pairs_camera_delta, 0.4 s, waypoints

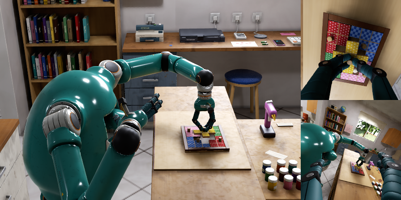R -42 28 1339, 9 -34 94, 90 -38 -23, 126, tips 0 -75 146, 12 74 147, -12 74 147. L 237 122 1897, 3 92 40, -98 10 -16, 3, tips 0 11 145, 12 -8 146, -12 -10 147. Base. Camera 965, -2 -91 -41

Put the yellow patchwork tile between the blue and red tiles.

R: position x=+0 y=+0 z=+0 rotation rx=+0.0 ry=-0.3 rz=+0.1 | L: position x=-2 y=+13 z=+1 rotation rx=+0.0 ry=+2.3 rz=+1.0 grip=-2 thumb thumb_x=+0 thumb_y=-5 thumb_z=-2 index index_x=+0 index_y=+2 index_z=-1 middle middle_x=+0 middle_y=+5 middle_z=-1 | base forward=+0 left=+0 turn_left=+0.0
